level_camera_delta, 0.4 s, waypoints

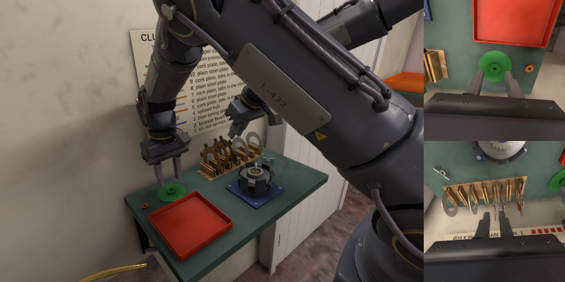R 58 275 623, -30 87 40, -80 0 -60, 17. L -129 358 522, 0 100 0, -78 1 -62, 41. Base. Camera 408, -2 43 90, 100 4 0

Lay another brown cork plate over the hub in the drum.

R491529513500500500500 L500500500 B500500500
